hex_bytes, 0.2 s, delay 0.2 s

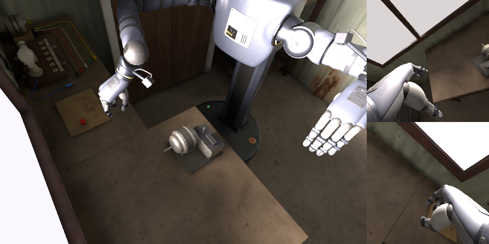R -192 691 535, 0 100 0, -82 0 -58, 17, tips 15 24 124, 15 69 126, 6 43 74, -10 40 66, -22 39 60. L 357 481 336, 0 100 0, 71 0 71, 96, tips 15 12 123, 21 -106 124, 4 -106 125, -13 -107 122, -28 -104 102. Base. Camera 1652, 4 81 58, 100 -5 0

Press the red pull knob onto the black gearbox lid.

6119EA872800800800D1D800800800800800800800800800800800800800800800800800800800800800000800800800800800800800800800800800800800800800800800800
